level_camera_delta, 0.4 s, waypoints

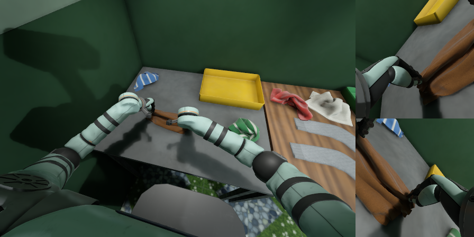R 34 549 387, 2 100 9, 16 -9 98, 0, tips 12 36 104, 18 40 105, 3 39 106. L -153 550 450, 3 100 8, -34 9 -94, 0, tips 13 -33 105, 18 -41 105, 3 -37 105. Base. Head 14 49. Camera 1382, -2 81 58, 100 2 0

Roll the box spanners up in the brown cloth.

R500502499500500500500t505532480i497477486m502487492 L500502500500500500501t505464479i496524486m502510493 B500500500 E499500
